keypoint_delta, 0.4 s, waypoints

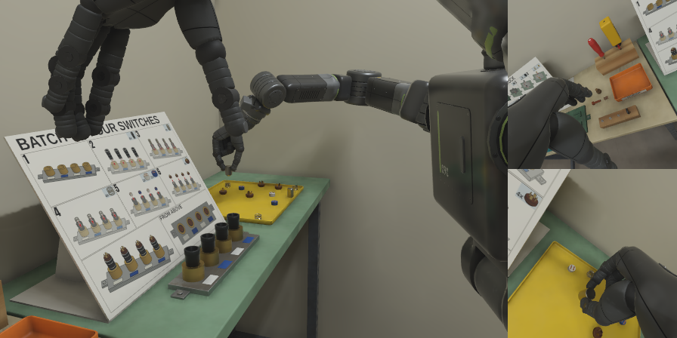R -70 227 1040, 0 100 0, -94 0 35, 5, tips 15 33 124, 16 60 125, 7 45 63, -10 42 56, -22 42 51. L -73 32 315, 0 100 0, 99 0 -13, 96, tips 15 12 123, 21 -106 124, 4 -106 125, -13 -107 122, -28 -104 102. Base. Camera 343, 0 22 98, 100 2 0

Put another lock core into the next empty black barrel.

R499500348496499501505499497t501513496i502488496m500500500r500500500l501499501 L500500500 B500500500
